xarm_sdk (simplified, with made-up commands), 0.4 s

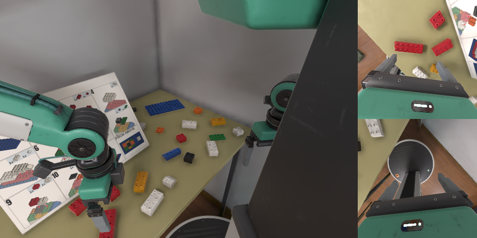R 124 -101 108, 0 0 -100, 0 -100 0, 110. L 63 320 83, 0 0 -100, 100 -2 0, 110. Base. Camera -204 190 491, 82 -11 -56, -12 -99 1
right.set_servo_cartesian([123.7, -101.2, 108.1, 179.9, 0.1, 0.0])
right.set_gripper_position(850)
left.set_servo_cartesian([63.2, 320.4, 82.8, 179.9, -0.3, 89.1])
left.set_gripper_position(850)
base.move(0.0, 0.0, 0.0)

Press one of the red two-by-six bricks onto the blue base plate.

right.set_servo_cartesian([122.5, -101.2, 108.2, 180.0, 0.1, 0.0])
left.set_servo_cartesian([34.9, 334.3, 60.8, 179.9, -0.7, 92.6])
base.move(-0.1, 0.0, 0.0)
